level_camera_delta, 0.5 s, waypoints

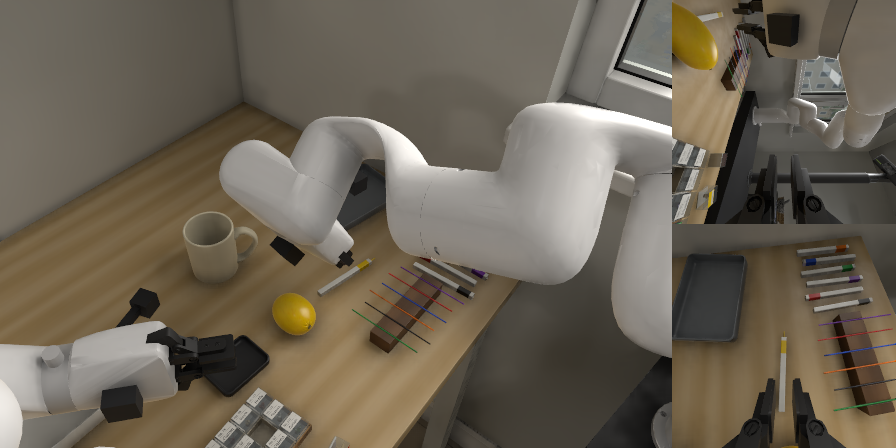R 7 640 588, 37 87 33, 67 0 -75, 17. L -135 574 360, 98 0 19, 0 -100 0, 14. Camera 1511, 1 70 71, 100 -2 0

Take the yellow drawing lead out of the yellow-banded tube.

R499562501500503501500 L500500500
